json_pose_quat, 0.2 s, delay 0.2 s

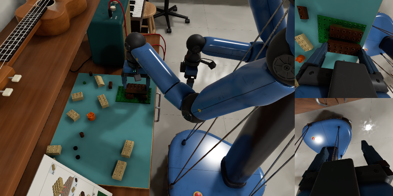R 191 -216 741, 0 0 -100, 0 -100 0, 94. L 423 -126 794, 1 0 -100, -100 0 -1, 88. Base. Camera 331 558 1510, 4 -65 -76, -100 -8 1
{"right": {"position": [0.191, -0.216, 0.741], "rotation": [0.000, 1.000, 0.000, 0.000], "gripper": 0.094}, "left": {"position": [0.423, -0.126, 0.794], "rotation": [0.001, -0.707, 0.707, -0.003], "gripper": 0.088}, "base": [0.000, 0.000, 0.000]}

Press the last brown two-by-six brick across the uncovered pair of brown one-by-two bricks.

{"left": {"position": [0.424, -0.126, 0.786], "rotation": [0.001, -0.708, 0.707, -0.003], "gripper": 0.078}}
